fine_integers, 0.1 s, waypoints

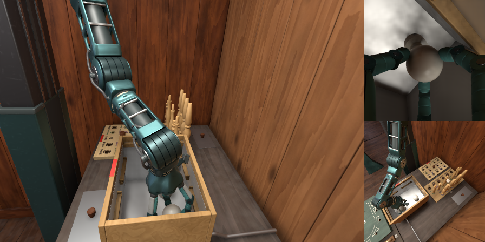R 328 -348 106, 21 -14 -97, 17 -97 18, 47, tips 0 -31 152, 27 15 152, -30 17 152. Base. Camera 260 -695 557, 19 88 -44, 98 -17 8
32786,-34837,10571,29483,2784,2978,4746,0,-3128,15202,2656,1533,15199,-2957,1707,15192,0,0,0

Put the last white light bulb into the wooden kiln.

32786,-34837,10371,29502,1362,2849,4823,0,-3217,15200,2756,1534,15199,-3057,1707,15192,1,0,0
